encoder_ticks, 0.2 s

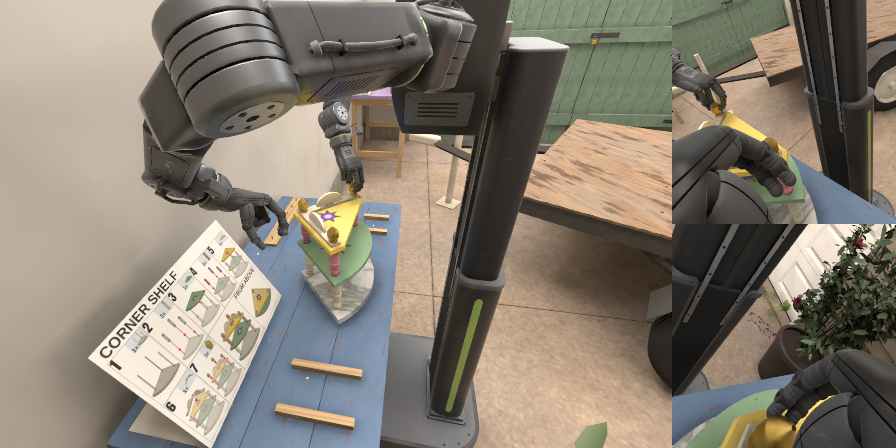R joints 80 49 -126 127 91 -36 -62, 239 -110 286, 0 -1 -100, -59 80 0, 21, tips 13 22 105, 20 55 105, 5 56 105, -8 35 47, -18 35 43. L joints 103 61 -135 102 133 -75 -86, 326 283 373, -39 17 -91, 41 91 0, 40, tips 13 -13 104, 20 -65 106, 6 -66 105, -8 -34 56, -18 -33 50. Torso joints 934. Base. Camera 87 741 729, 20 -81 -55, -98 -21 -4
2955,2604,610,3497,3086,1634,1347,21,13,22,105,20,55,105,5,56,105,-8,35,47,-18,35,43,3217,2742,518,3214,3564,1199,1074,40,13,-13,104,20,-65,106,6,-66,105,-8,-34,56,-18,-33,50,934,0,0,2048

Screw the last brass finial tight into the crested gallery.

2956,2569,623,3468,3158,1572,1216,21,13,22,104,21,56,106,6,57,105,-8,34,48,-18,34,43,3216,2740,518,3212,3565,1198,1073,40,13,-13,104,20,-65,106,5,-66,105,-8,-34,55,-18,-33,50,934,0,0,2048
